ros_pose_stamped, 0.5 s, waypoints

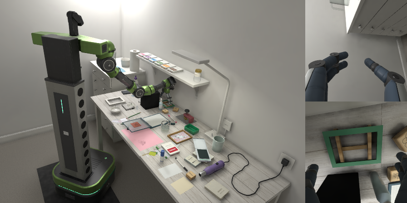R 587 -571 60, -1 -1 -100, -65 -76 2, 126, tips 0 -90 136, 12 88 137, -12 89 137. L 542 411 241, 87 35 -34, -32 -12 -94, 36, tips 0 27 145, 12 -26 147, -12 -26 146. Base. Camera -1262 -1054 1024, 84 28 -46, 34 -94 5
right_pose: {position: {x: 0.5874, y: -0.5707, z: 0.0595}, orientation: {x: 0.939, y: -0.344, z: -0.002, w: 0.008}}
right_gripper: {position: 0.1261}
right_thumb: {thumb_x: 0.0000, thumb_y: -0.0896, thumb_z: 0.1362}
right_index: {index_x: 0.0115, index_y: 0.0885, index_z: 0.1370}
right_middle: {middle_x: -0.0115, middle_y: 0.0887, middle_z: 0.1371}
left_pose: {position: {x: 0.5424, y: 0.4108, z: 0.2411}, orientation: {x: -0.678, y: 0.461, z: -0.320, w: 0.475}}
left_gripper: {position: 0.0359}
left_thumb: {thumb_x: 0.0000, thumb_y: 0.0272, thumb_z: 0.1454}
left_index: {index_x: 0.0115, index_y: -0.0258, index_z: 0.1466}
left_middle: {middle_x: -0.0115, middle_y: -0.0258, middle_z: 0.1464}
base: {forward: 0.0000, left: 0.0000, turn_left: 0.000}

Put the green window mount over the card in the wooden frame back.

right_pose: {position: {x: 0.5881, y: -0.5664, z: 0.0610}, orientation: {x: 0.939, y: -0.343, z: -0.002, w: 0.007}}
right_thumb: {thumb_x: 0.0000, thumb_y: -0.0899, thumb_z: 0.1361}
right_index: {index_x: 0.0115, index_y: 0.0887, index_z: 0.1367}
right_middle: {middle_x: -0.0115, middle_y: 0.0891, middle_z: 0.1369}
left_pose: {position: {x: 0.5424, y: 0.4107, z: 0.2412}, orientation: {x: -0.678, y: 0.462, z: -0.319, w: 0.475}}
left_gripper: {position: 0.0363}
left_thumb: {thumb_x: 0.0000, thumb_y: 0.0274, thumb_z: 0.1451}
left_index: {index_x: 0.0115, index_y: -0.0261, index_z: 0.1467}
left_middle: {middle_x: -0.0115, middle_y: -0.0261, middle_z: 0.1464}
